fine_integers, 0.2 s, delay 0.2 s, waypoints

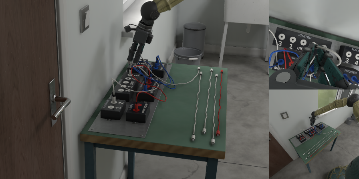R 946 -268 148, 30 -3 -95, -17 -99 -2, 11. Camera 845 1581 802, 5 -91 -40, -100 -6 2
94560,-26847,14842,30890,-2669,4707,1145

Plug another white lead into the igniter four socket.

94545,-26780,9721,30649,-2326,4944,0
